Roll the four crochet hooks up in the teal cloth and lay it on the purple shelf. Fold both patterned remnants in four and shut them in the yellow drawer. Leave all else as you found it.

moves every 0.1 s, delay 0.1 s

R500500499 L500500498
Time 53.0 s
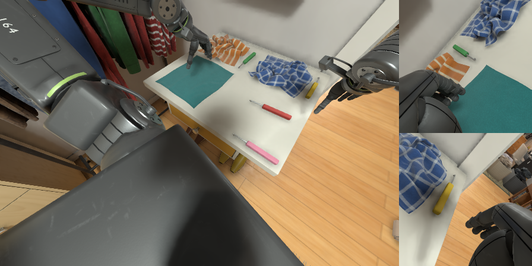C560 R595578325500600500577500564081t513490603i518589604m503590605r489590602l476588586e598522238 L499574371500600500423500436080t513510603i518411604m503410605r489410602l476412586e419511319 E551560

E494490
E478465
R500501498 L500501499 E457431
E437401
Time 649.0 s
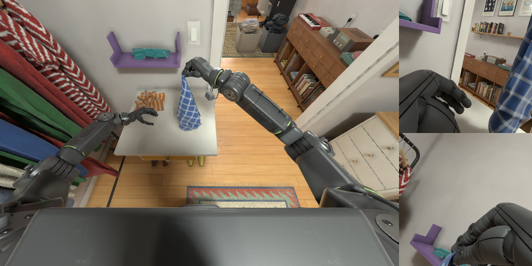C558 R486578368430560539463423552000t512536605i520543606m504542607r490538602l477540592e583596298 L441637361585551487471526408041t513487604i517434605m504434605r489434602l477432592e397598276 E500557

hold
hold
hold
hold
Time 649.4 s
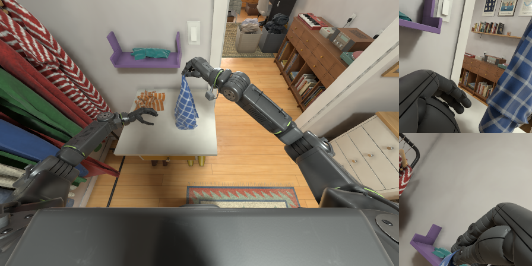C558 R486578368430560539463423552000t512536605i520543606m504542607r490538602l477540592e583596298 L441637361585551487471526408041t513487604i517434605m504434605r489434602l477432592e397598276 E500557

hold
hold
hold
hold
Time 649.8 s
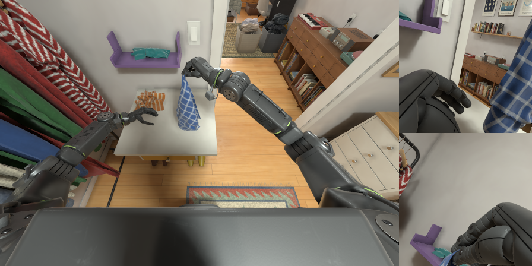C558 R486578368430560539463423552000t512536605i520543606m504542607r490538602l477540592e583596298 L441637361585551487471526408041t513487604i517434605m504434605r489434602l477432592e397598276 E500557

hold
hold
hold
hold
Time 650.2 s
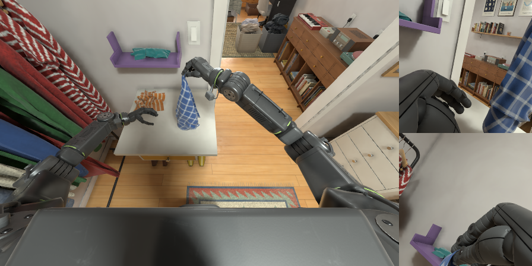C558 R486578368430560539463423552000t512536605i520543606m504542607r490538602l477540592e583596298 L441637361585551487471526408041t513487604i517434605m504434605r489434602l477432592e397598276 E500557

hold
hold
hold
hold
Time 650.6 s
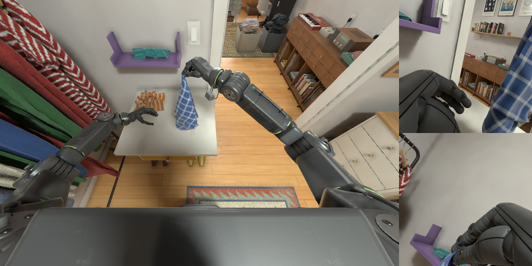C558 R486578368430560539463423552000t512536605i520543606m504542607r490538602l477540592e583596298 L441637361585551487471526408041t513487604i517434605m504434605r489434602l477432592e397598276 E500557

hold
hold
hold
hold
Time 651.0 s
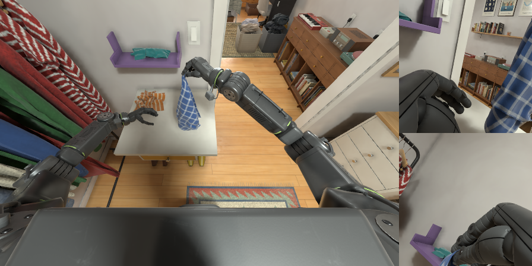C558 R486578368430560539463423552000t512536605i520543606m504542607r490538602l477540592e583596298 L441637361585551487471526408041t513487604i517434605m504434605r489434602l477432592e397598276 E500557

hold
hold
hold
hold
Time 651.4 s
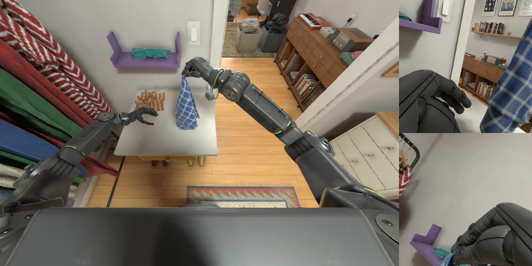C558 R486578368430560539463423552000t512536605i520543606m504542607r490538602l477540592e583596298 L441637361585551487471526408041t513487604i517434605m504434605r489434602l477432592e397598276 E500557

hold
hold
hold
hold
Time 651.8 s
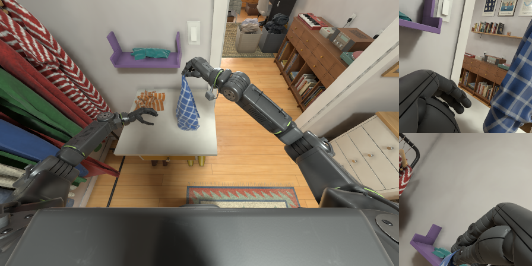C558 R486578368430560539463423552000t512537605i520543606m504542607r490538602l477540592e583596298 L441637361585551487471526408041t513487604i517434605m504434605r489434602l477432592e397598276 E500557

hold
hold
hold
hold
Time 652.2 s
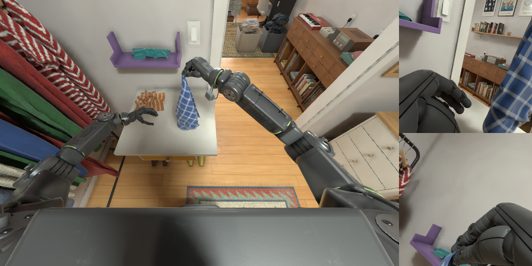C558 R486578368430560539463423552000t512537605i520543606m504542607r490538602l477540592e583596298 L441637361585551487471526408041t513487604i517434605m504434605r489434602l477432592e397598276 E500557

hold
hold
hold
hold
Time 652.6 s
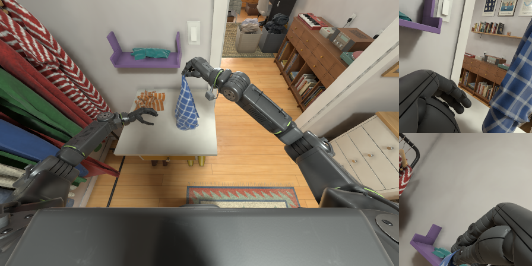C558 R486578368430560539463423552000t512537605i520543606m504542607r490538602l477540592e583596298 L441637361585551487471526408041t513487604i517434605m504434605r489434602l477432592e397598276 E500557

hold
hold
hold
hold
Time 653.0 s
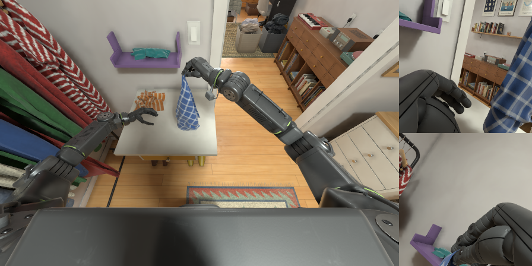C558 R486578368430560539463423552000t512537605i520543606m504542607r490538602l477540592e583596298 L441637361585551487471526408041t513487604i517434605m504434605r489434602l477432592e397598276 E500557

hold
hold
hold
hold
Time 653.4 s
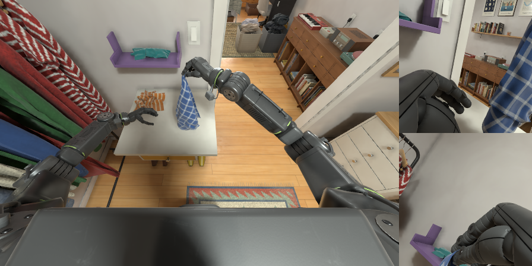C558 R486578368430560539463423552000t512537605i520543606m504542607r490538602l477540592e583596298 L441637361585551487471526408041t513487604i517434605m504434605r489434602l477432592e397598276 E500557

hold
hold
hold
hold
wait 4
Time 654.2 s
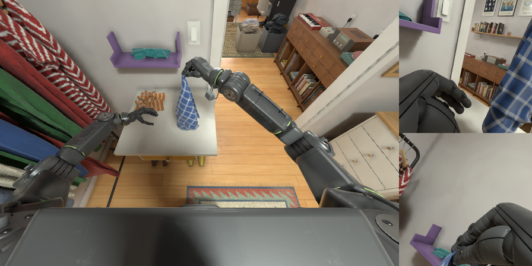C558 R486578368430560539463423552000t512537605i520543606m504542607r490538602l477540592e583596298 L441637361585551487471526408041t513487604i517434605m504434605r489434602l477432592e397598276 E500557

hold
hold
hold
R500500497500497500500 L501501498499500499500
R498500496500495499500 L502502497498500498500
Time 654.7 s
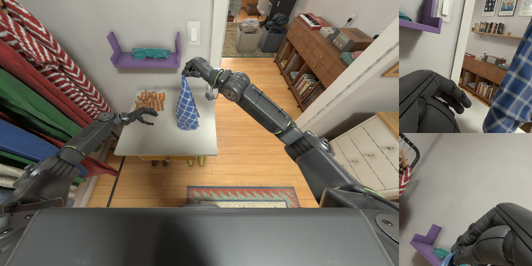C558 R486578368430560539463423552000t512537605i520543606m504542607r490538602l477540592e583596298 L441637361585551487471526408041t513487604i517434605m504434605r489434602l477432592e397598276 E500557

R496499495500491499500 L503502496497499496500
R495499494499488499500 L503503495495499495500e504506497
R494498493499486499500t502517494 L504503494495499495500e504507497
R496498494499486499500e513446518 L504503494494499495500e504507497
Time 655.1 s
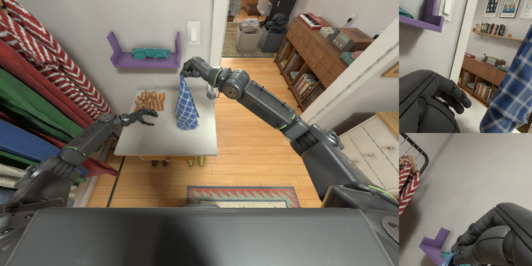C558 R484578367428561532457424549000t512537605i520543606m504542607r490538602l477540592e586589301 L441637360587547486472524407041t513487604i517434605m504434605r489434602l477432592e398599276 E500557

R497498495499487498500i497490496e504467512 L503503494495499495500
R496497495498487499500e491497506 L503503494494499495500
R493497492498486499500 L503503494494498495500
R492497492499485499500 L504503494494498494500
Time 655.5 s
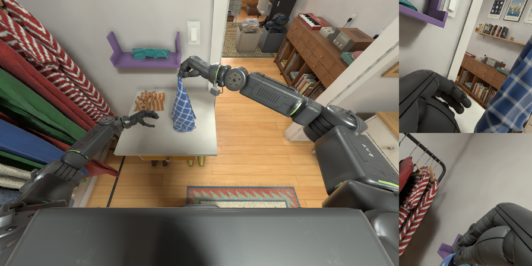C558 R482577365425563519448426542000t512537605i519543606m504542607r490538602l477540592e588577306 L442638358590541484475519405041t513487604i517434605m504434605r489434602l477432592e399601274 E500557

R493498492499485499500 L504503494495499494500e504507496
R493498492499485499500 L504504494495499494500e505508497
R493498492499486500500 L504503494494499495500e504506497
R493497493500486500500 L504503494494499495500
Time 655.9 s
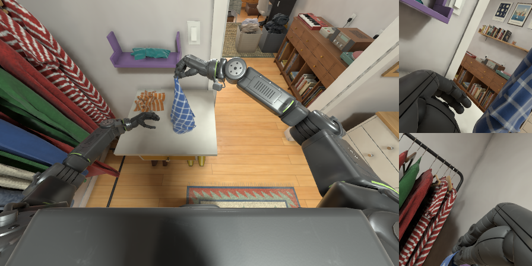C558 R479576362424565504440427534000t511537605i518543606m504542607r490538602l477540592e582583306 L443638356593533483478514404041t513487604i517434605m504434605r489434602l477432592e400603273 E500557

R494498494500488499500 L503503494495499495500
R496499495499490499500 L503502495497499496500
R498499496 L502502497498499498500
R500500497500497500500
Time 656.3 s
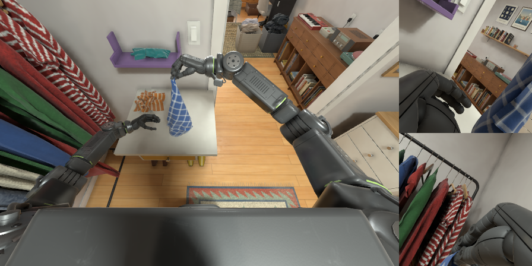C558 R477576360425565492435428525000t511537605i518543606m504542607r490538602l477540592e576584308 L444639355595527483480509403041t513487604i517434605m504434605r489434602l477432592e401605271 E500557

R501500498
hold
L501500499
hold
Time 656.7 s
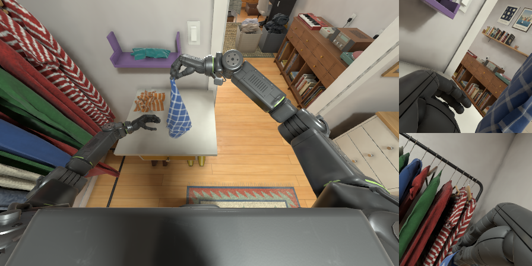C558 R476575360425565490435428523000t511537605i518543606m504542607r490538602l477540592e575583309 L444640354595526483480509402041t513487604i517434605m504434605r489434602l477432592e401605271 E500557

hold
hold
hold
hold
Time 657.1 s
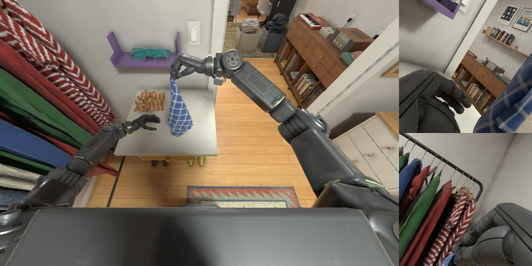C558 R476575360425565490435428523000t511537605i518543606m504542607r490538602l477540592e575583309 L444639354595526483480509402041t513487604i517434605m504434605r489434602l477432592e401605271 E500557

hold
hold
hold
hold
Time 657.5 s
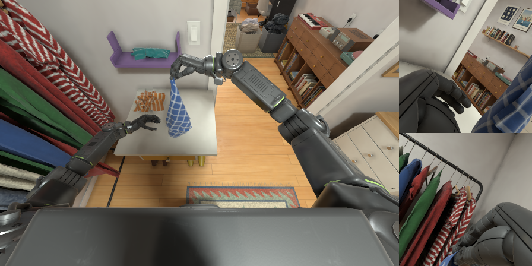C558 R476575360425565490435428523000t511537605i518543606m504542607r490538602l477540592e575583309 L444639354595526483480509402041t513487604i517434605m504434605r489434602l477432592e401605271 E500557

hold
hold
hold
hold
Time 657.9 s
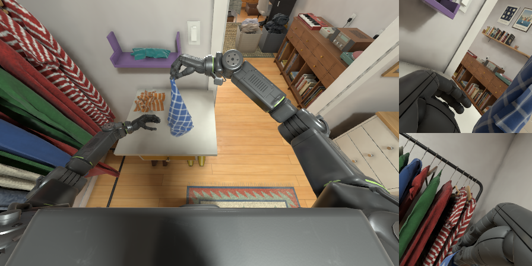C558 R476575360425565490435428523000t511537605i518543606m504542607r490538602l477540592e575583309 L444639354595526483480509402041t513487604i517434605m504434605r489434602l477432592e401605271 E500557

hold
hold
hold
hold
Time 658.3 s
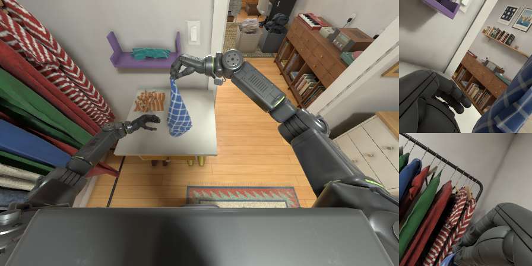C558 R476575360425565490435428523000t511537605i518543606m504542607r490538602l477540592e575583309 L444639354595526483480509402041t513487604i517434605m504434605r489434602l477432592e401605271 E500557

hold
hold
hold
hold
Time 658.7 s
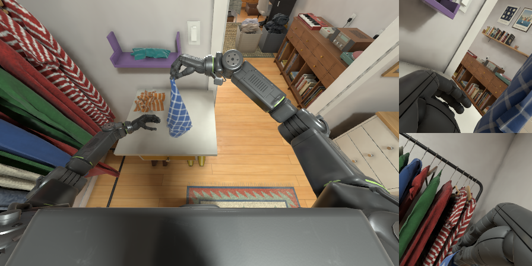C558 R476575360425565490435428523000t511537605i518543606m504542607r490538602l477540592e575583309 L444639354595526483480509402041t513487604i517434605m504434605r489434602l477432592e401605271 E500557

hold
hold
hold
hold
